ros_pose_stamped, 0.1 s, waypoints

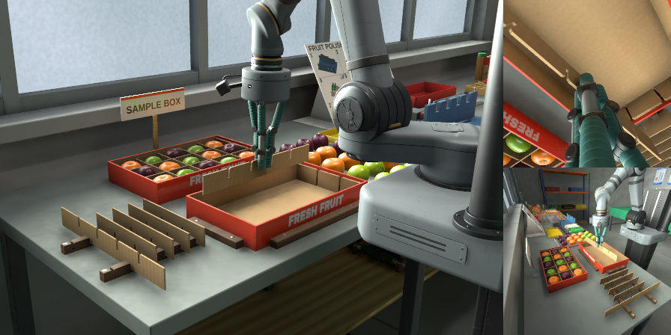R 465 65 107, 0 4 -100, -100 -5 0, 8. Base. Camera -339 911 497, 66 -67 -33, -71 -71 1
pose: {position: {x: 0.4648, y: 0.0648, z: 0.1068}, orientation: {x: -0.726, y: 0.688, z: 0.014, w: 0.014}}
gripper: {position: 0.0079}
base: {forward: 0.0000, left: 0.0000, turn_left: 0.000}

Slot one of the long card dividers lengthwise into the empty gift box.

pose: {position: {x: 0.4639, y: 0.0469, z: 0.1012}, orientation: {x: -0.705, y: 0.709, z: 0.014, w: 0.009}}
gripper: {position: 0.0077}
